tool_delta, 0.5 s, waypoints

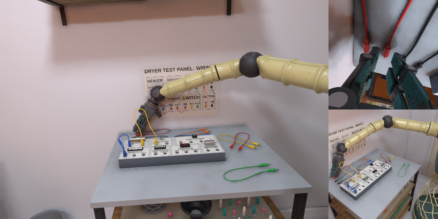R -174 454 1106, -55 84 -5, 9 0 -100, 24. Camera 499, -2 30 95, 100 6 0

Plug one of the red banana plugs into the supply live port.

R509500515500500500500
